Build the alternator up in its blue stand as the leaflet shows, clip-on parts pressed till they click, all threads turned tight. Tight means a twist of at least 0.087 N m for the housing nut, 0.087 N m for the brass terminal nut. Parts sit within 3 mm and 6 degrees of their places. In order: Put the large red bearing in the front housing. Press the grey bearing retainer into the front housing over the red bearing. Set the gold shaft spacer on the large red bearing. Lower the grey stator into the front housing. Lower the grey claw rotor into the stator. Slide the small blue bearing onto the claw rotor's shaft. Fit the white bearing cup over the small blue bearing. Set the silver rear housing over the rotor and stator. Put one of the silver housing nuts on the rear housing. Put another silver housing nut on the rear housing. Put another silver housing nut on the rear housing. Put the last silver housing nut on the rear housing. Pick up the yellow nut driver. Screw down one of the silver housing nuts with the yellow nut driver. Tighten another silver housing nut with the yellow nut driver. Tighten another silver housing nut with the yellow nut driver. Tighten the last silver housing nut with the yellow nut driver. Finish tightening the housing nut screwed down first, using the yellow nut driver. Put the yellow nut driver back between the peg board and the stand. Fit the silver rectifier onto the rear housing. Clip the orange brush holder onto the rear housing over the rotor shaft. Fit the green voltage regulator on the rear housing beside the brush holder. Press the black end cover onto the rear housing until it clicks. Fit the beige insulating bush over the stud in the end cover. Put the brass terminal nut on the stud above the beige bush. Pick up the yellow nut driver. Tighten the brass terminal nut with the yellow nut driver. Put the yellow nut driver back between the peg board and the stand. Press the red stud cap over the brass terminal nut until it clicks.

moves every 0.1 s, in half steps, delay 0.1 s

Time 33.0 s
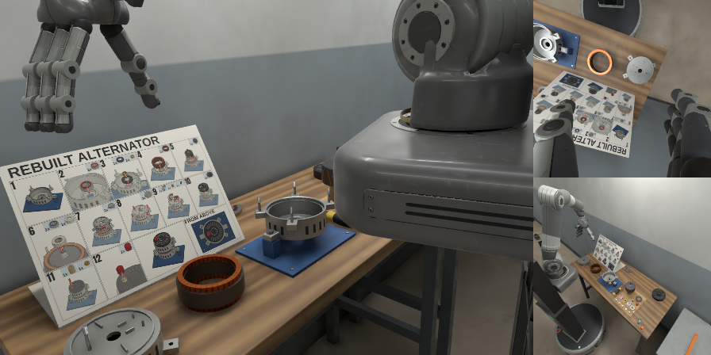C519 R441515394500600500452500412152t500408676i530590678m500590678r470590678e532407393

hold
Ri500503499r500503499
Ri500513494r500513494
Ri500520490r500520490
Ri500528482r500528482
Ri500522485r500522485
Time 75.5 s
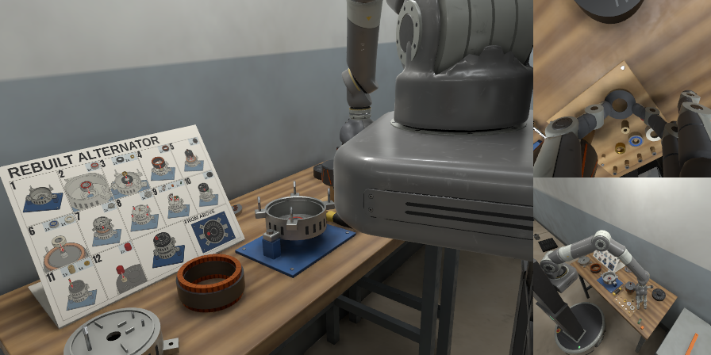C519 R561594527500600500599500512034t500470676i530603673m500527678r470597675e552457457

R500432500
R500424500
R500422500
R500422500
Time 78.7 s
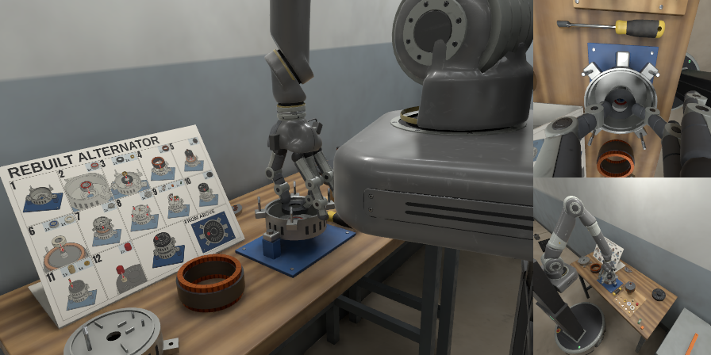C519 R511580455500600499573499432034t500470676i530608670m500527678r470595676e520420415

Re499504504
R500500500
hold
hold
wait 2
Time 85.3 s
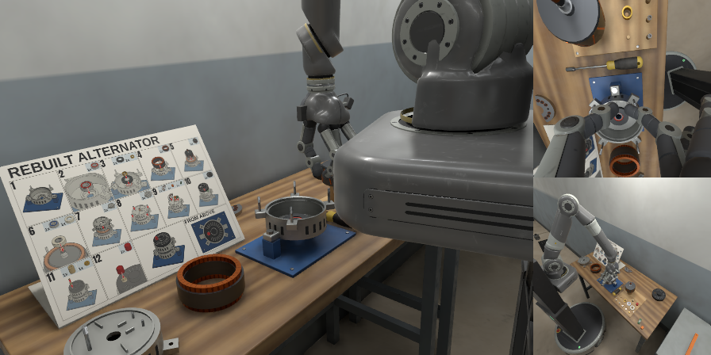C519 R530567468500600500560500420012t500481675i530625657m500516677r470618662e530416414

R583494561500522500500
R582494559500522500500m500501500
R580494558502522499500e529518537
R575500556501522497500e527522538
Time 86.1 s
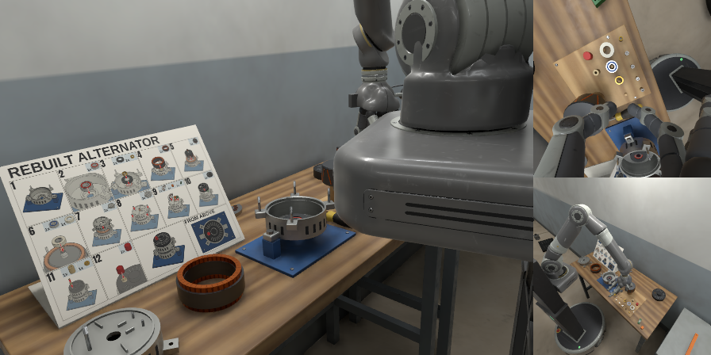C519 R563568493500600499531499405017t500479676i530625657m500520678r470625657e541425431

R506566506502502499500
R503568501
R500562500
R499548498
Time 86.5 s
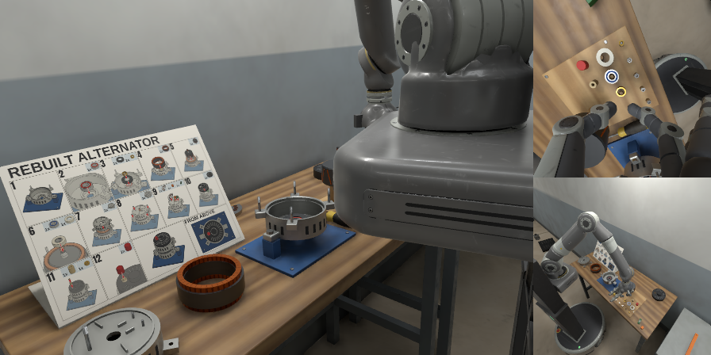C519 R566582495500600499529499404018t500479676i530625657m500520678r470625657e543434441

R499534498
R500520500
R500510500
hold
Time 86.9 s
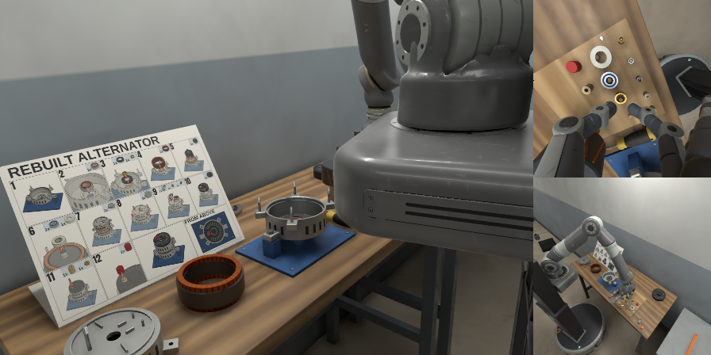C519 R566590495500600500529500404018t500479676i530625657m500520678r470625657e543439445

hold
hold
R500506500
R500512500
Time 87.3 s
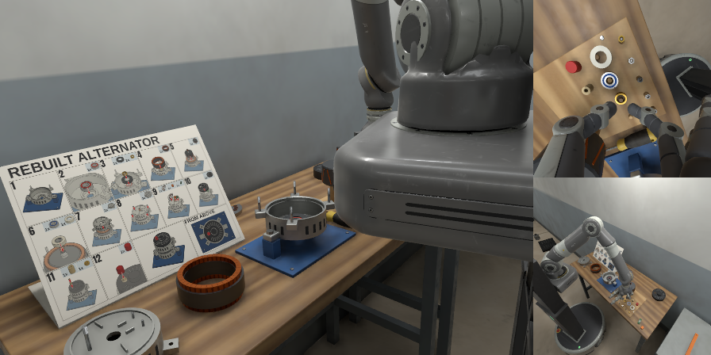C519 R566591495500600500529500404018t500479676i530625657m500520678r470625657e543439445

R499520498
R499526498
R498524501
R500520500
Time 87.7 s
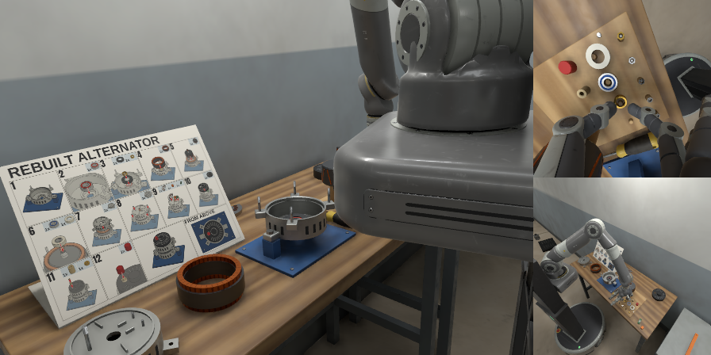C519 R566596495500600500529500404018t500479676i530625657m500520678r470625657e544442447

R499514498
R500506500
R500502500
hold
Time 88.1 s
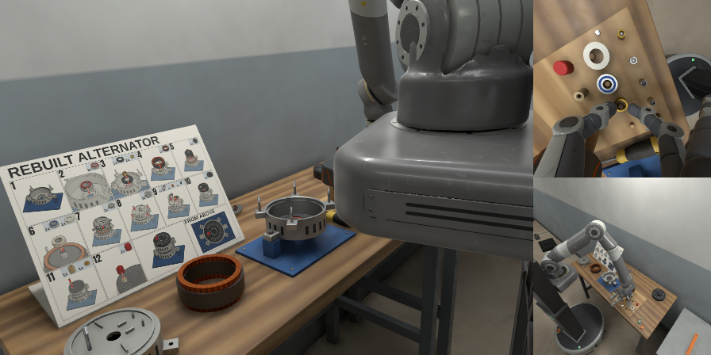C519 R566598495500600500529500404018t500479676i530625657m500520678r470625657e544444449

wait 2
Rt500505500m500495500
hold
Rt500505500m500495500
Rt500505500m500494500
Rt500505500m500494500
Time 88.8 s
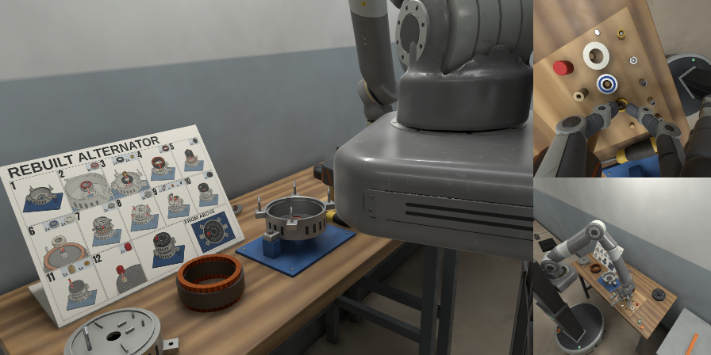C519 R566598495500600500529500404010t500483676i530625657m500516678r470625657e544444449

Rt500505500m500494500
Rt500505500m500494499
Rt500502499m500496498
Rt500504498i500497503m500492496r500498502
Rt500507496i500493506m500487494r500493506
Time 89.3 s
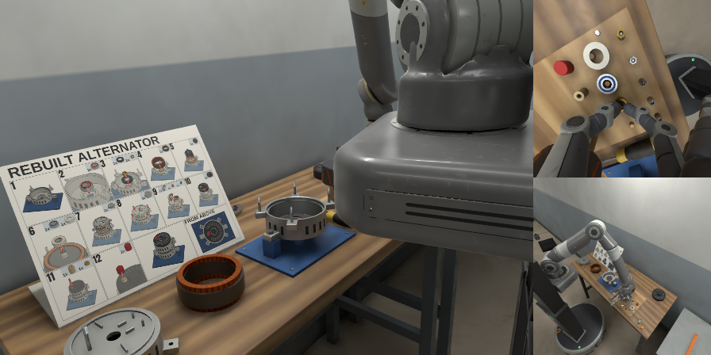C519 R566598495500600500529500404003t500486676i530625657m500512679r470625657e544444449

Ri500493506r500490508
Ri500492506r500491507
Ri500492506r500492506
Ri500492506r500492505
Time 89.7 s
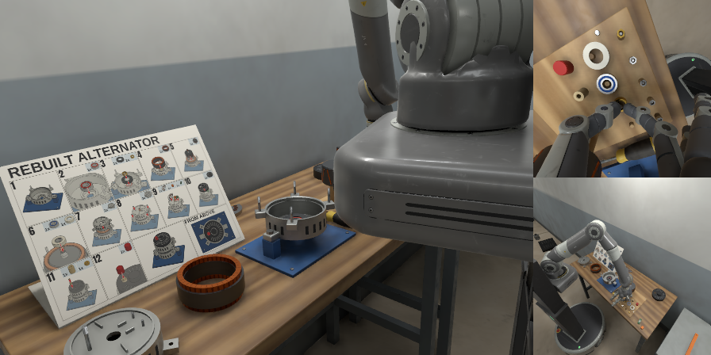C519 R566598495500600500529500404003t500486676i530616664m500512679r470615665e544444449

Ri500492505r500492505
R500500500i500492505r500492505
R500496500i500492505r500492505e508496499
R500488500i500492505r500492505
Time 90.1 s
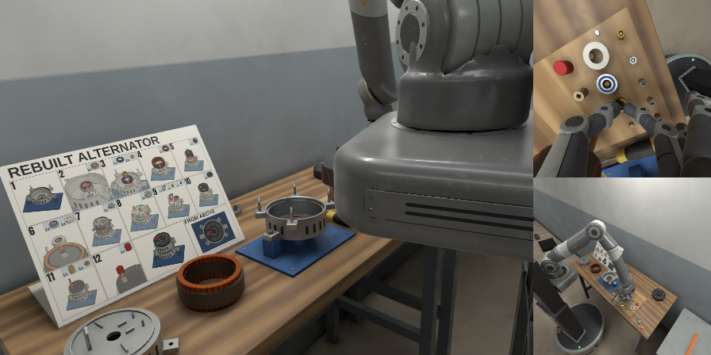C519 R566598495500600500529500404003t500486676i530607670m500512679r470606671e544444449

R500476500
R500460500
R500448500
R500438500
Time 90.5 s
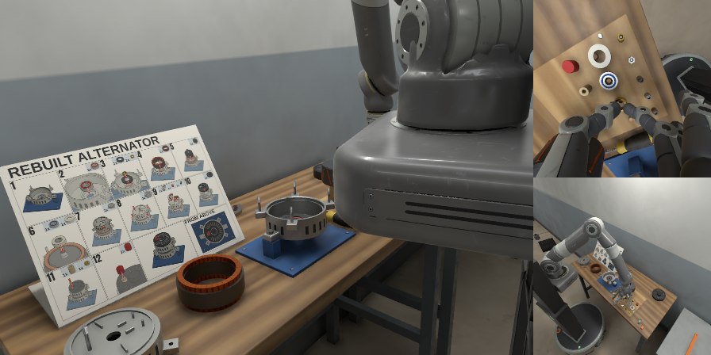C519 R566591495500600500529500404003t500486676i530600674m500512679r470599675e544440446

R497434499
R491436492500498500500
R476446485498494501500
R462458473497490499500
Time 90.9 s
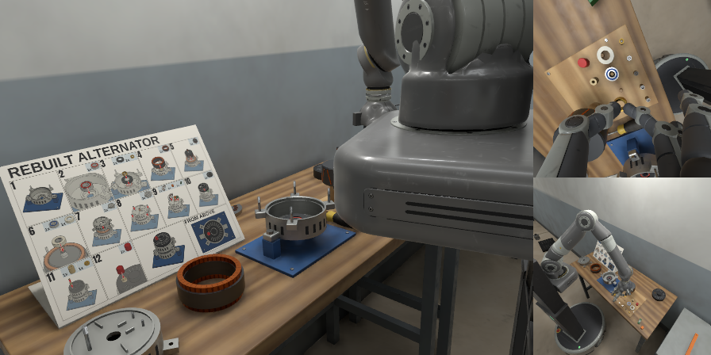C519 R564577494500600501530501405003t500486676i530600675m500512678r470599675e542431438

R446472463500484500500e482466457
R434482452500482500500e484470457
R425490444498480501500
R421494444498478501500
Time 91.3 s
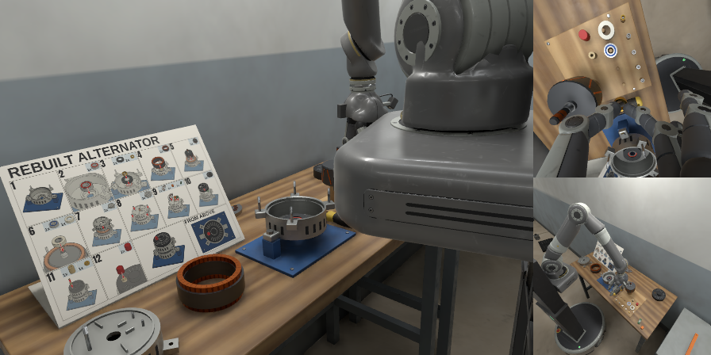C519 R552571484500600501541501409003t500486676i530600675m500512678r470599675e538423428

R418494442500478500500
R418494442500478500500
R418494442498478501500
R418494442498478501500
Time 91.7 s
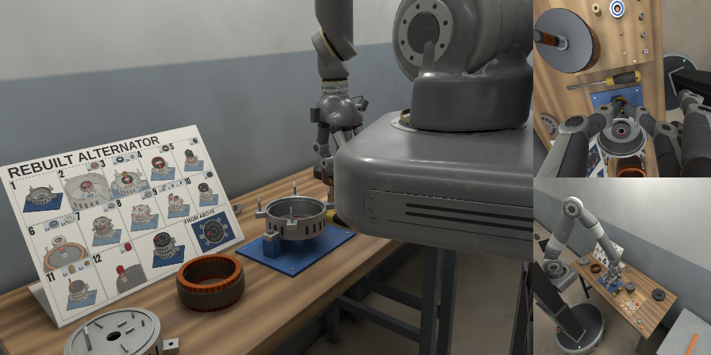C519 R531570469500600500558500419003t500486676i530600675m500512678r470599675e530417416

R421496444500478500500
R428504448500480500500e479492473
R440514457498484501500e480500490
R455526471498488501500e478510503
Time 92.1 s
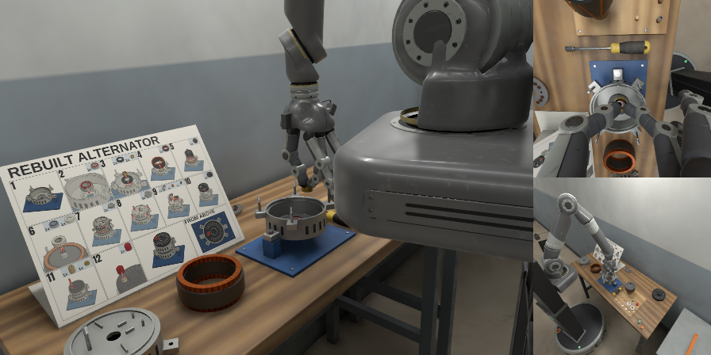C519 R517570459500600501569500428003t500486676i530600675m500512678r470599675e525416410

R470536480498492501500e480518517
R484538488e485520524
R496534495e490518526
R499526498e495514523
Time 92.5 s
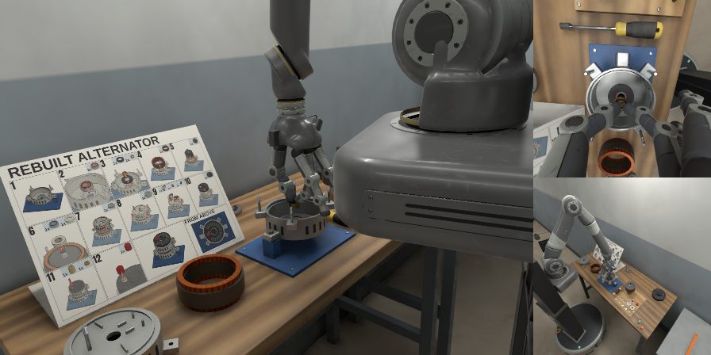C519 R511578455500600499572499431003t500486676i530600675m500512678r470599675e520419413

R501514502e500508513
Re502502506
R500500500
hold
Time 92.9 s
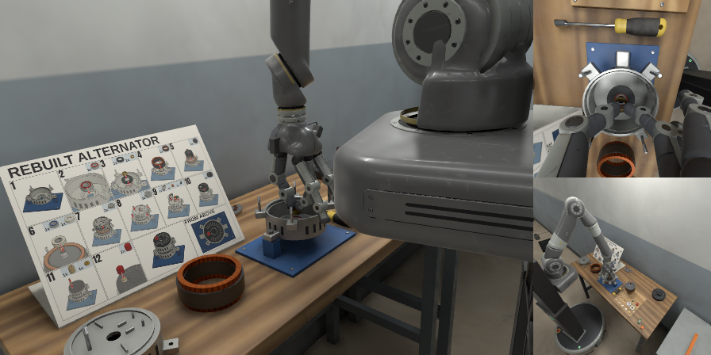C519 R511581455500600499572500431003t500486676i530600675m500512678r470599675e520421416

hold
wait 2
R500504500
R500508500
R501512497
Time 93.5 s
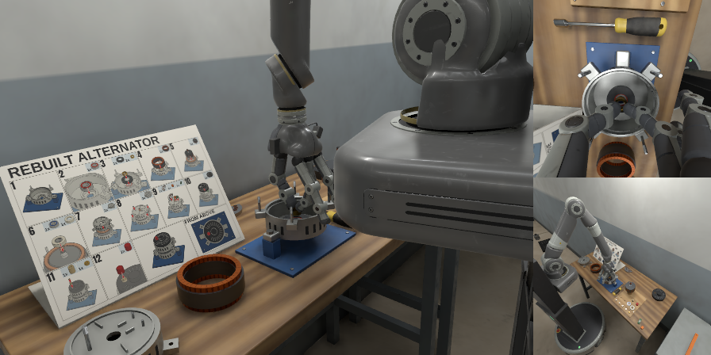C519 R511582455500600499572500431003t500486676i530600675m500512678r470599675e519422417

R501514497502500499500
R500514500
R499514498
R500510500
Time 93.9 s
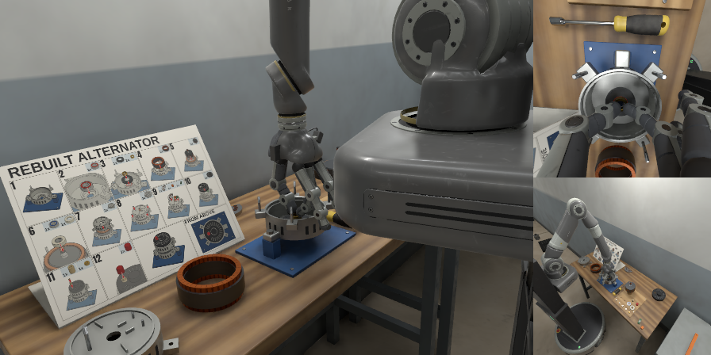C519 R511585455500600500572500431003t500486676i530600675m500512678r470599675e518423418

R500504500
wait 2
R500502500t500507497i500502499m500489495r500502498
R500500500t500502498i500511493m500495497r500512493
R500498500t500497499i500515491m500502499r500520487
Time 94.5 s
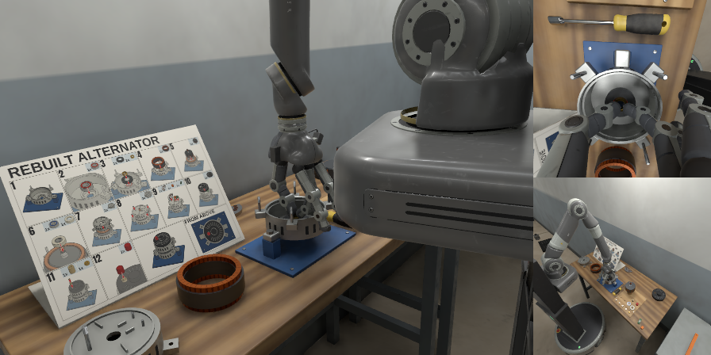C519 R511585455500600500572500431003t500486676i530601674m500512678r470600674e518424419

Rt500496500i500521485m500505500r500520486
Rt500496501i500516487m500506501r500515488
Rt500497501i500509493m500504501
R500496500i500505496
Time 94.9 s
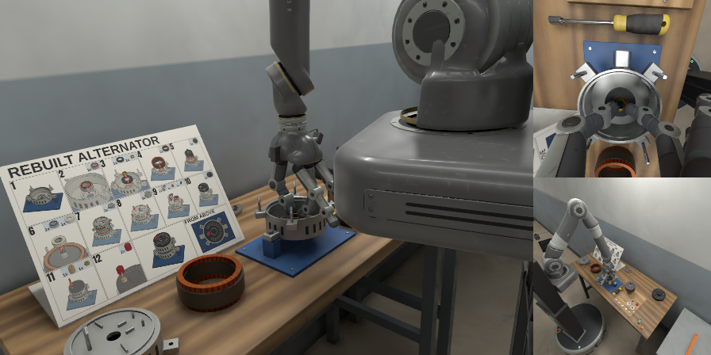C519 R511585455500600500572500431010t500482676i530621660m500516678r470622660e518424419

R500490500
R500476500r500501499
R500464500
R500466500
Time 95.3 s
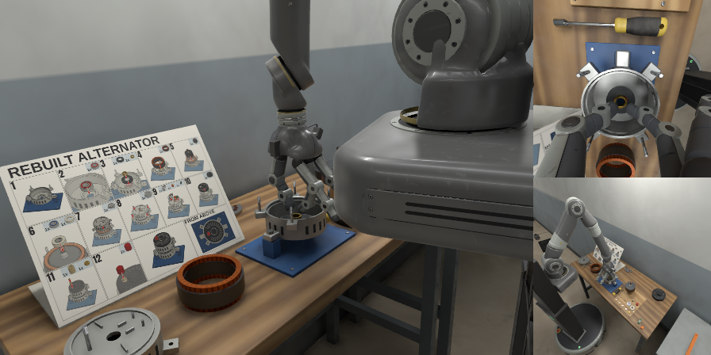C519 R511581455500600500573500431012t500481676i530623658m500516678r470624657e519422417

R499474498i500502498
R500486500
hold
hold
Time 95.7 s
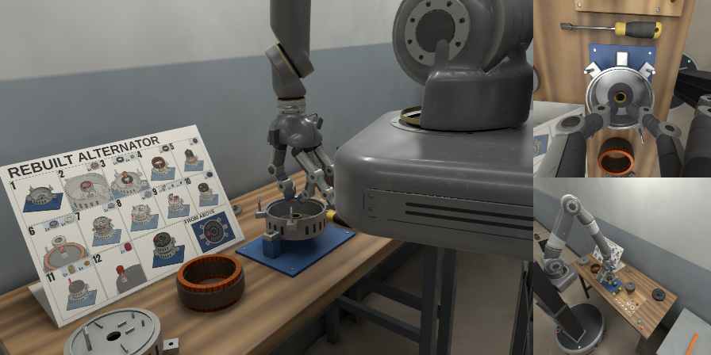C519 R511576455500600500572500431012t500481676i530623659m500516678r470624657e520418412

hold
Rt500490504i500498502m500511503r500496504
Rt500466508i500487510m500531506r500485512
Rt500446505i500481514m500552506r500473518
